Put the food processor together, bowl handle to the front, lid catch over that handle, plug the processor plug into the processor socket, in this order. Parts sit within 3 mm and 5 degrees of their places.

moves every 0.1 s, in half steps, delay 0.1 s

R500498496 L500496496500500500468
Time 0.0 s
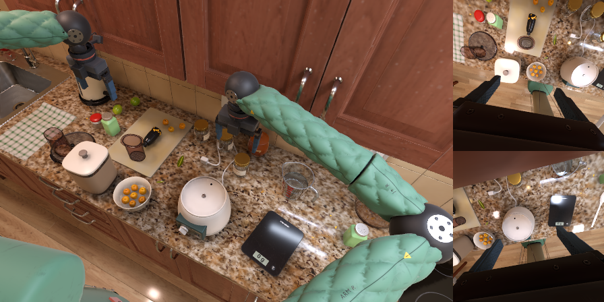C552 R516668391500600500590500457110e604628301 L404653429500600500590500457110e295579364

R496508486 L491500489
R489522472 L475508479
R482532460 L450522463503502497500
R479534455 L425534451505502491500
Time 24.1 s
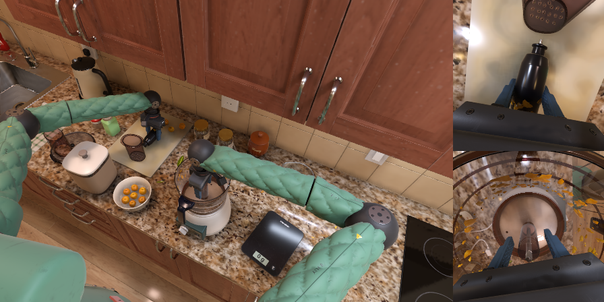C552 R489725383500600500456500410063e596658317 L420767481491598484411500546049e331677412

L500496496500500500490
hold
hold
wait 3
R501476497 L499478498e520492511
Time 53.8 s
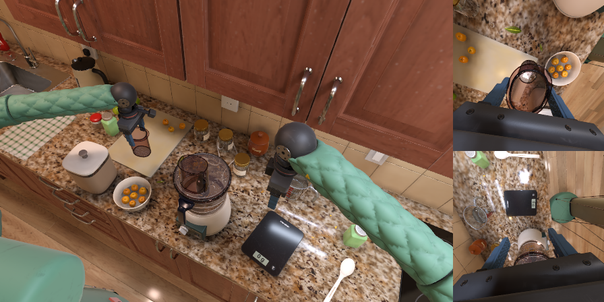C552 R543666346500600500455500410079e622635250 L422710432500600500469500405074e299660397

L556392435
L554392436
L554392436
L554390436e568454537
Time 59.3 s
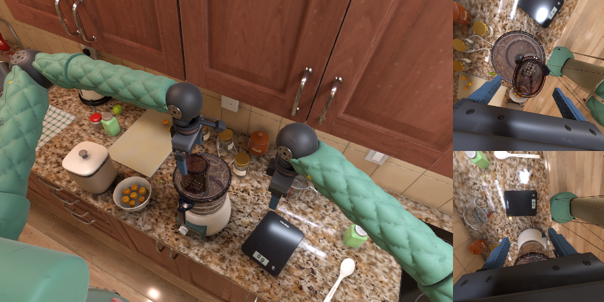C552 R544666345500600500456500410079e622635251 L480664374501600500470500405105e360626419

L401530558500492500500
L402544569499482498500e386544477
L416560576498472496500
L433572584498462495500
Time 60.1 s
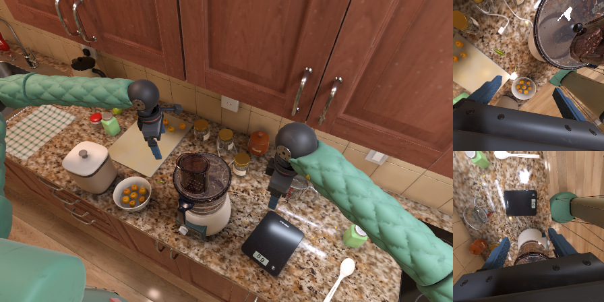C552 R543666345500600500455500410079e622635250 L452688405509600500509499400105e322645410

Re499504512 L524600577507448486466e509550505
Re499504512 L535604572507448486500e526552513
L548606566509448487500e544554519
L552602562511450486500e551556521
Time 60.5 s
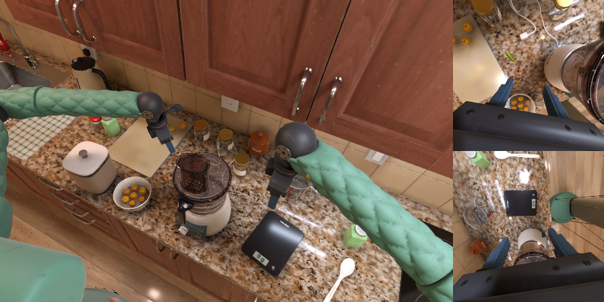C552 R543666346500600500455500410079e622635250 L456710423517598508546499411060e321655410

L560602554514450487500e564558524
L562602549515450489500e573562524
L570606543513454490500e586568525
L570602538511460491500e593568521
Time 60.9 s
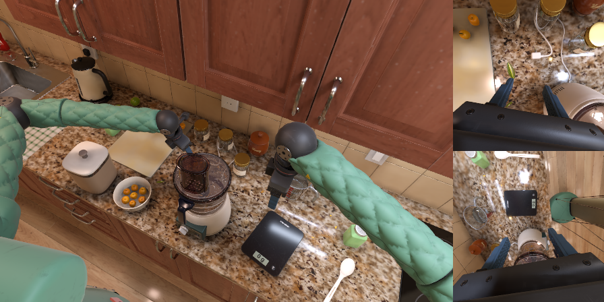C552 R543666346500600500455500410079e622636250 L468733435519595523576500435060e332667414

L563592528510472493500e586562516
L555580519509482496500e573554511
L536558512505490498500e558540507
L519534507
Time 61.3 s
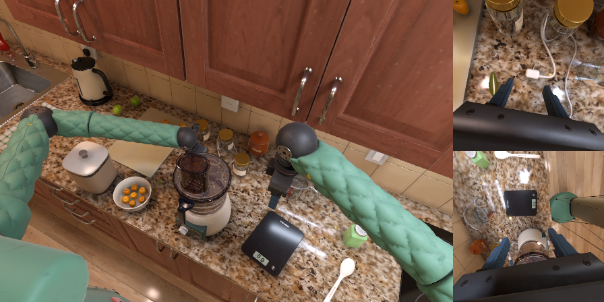C552 R543666346500600500456500410079e622636250 L482756443517593533589500454060e349680417

L508514503
hold
hold
hold
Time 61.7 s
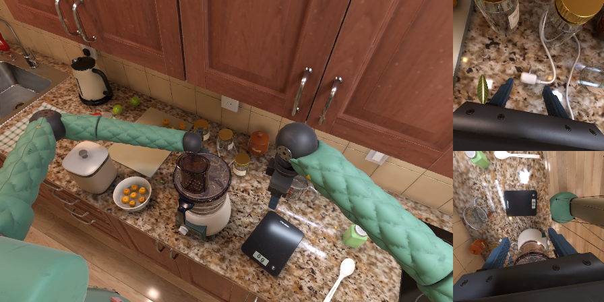C552 R543666345500600500456500410079e622635250 L484760444517593534589500454060e351682417

hold
hold
L496496500
L494496501
hold
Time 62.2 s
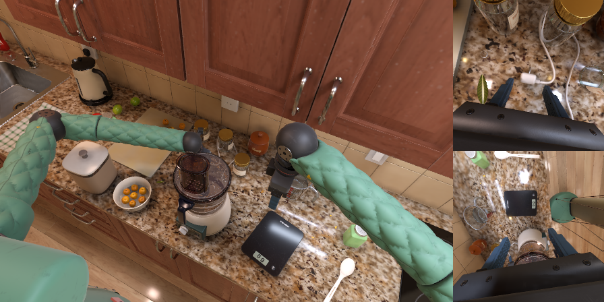C552 R544666346500600500455500410079e622636250 L484759444517592534589500454060e351682417

hold
hold
L500510504
L501520511
L501522511499500498500
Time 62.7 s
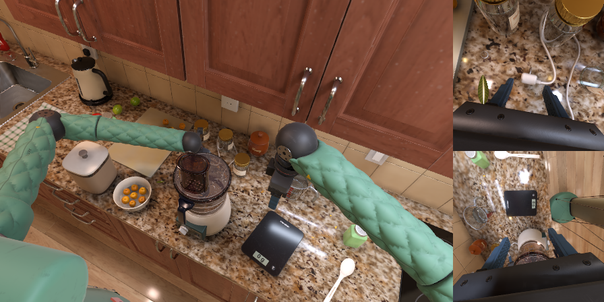C552 R543666345500600500456500410079e622636250 L484760444517592534589500454060e351682417

L500518509
L500514504
L499510503
L499504503
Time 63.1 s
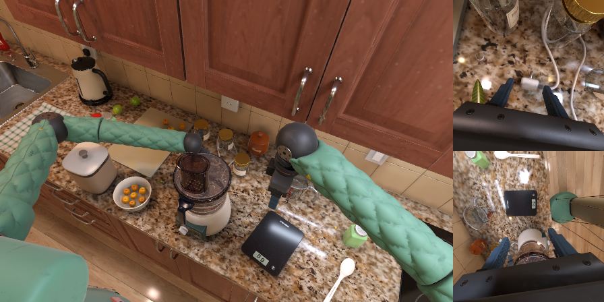C552 R543666346500600500456500410079e622636250 L485765447518593534589500454060e352685416

hold
L499498498
L498498496502500499460
L497498499502500499460
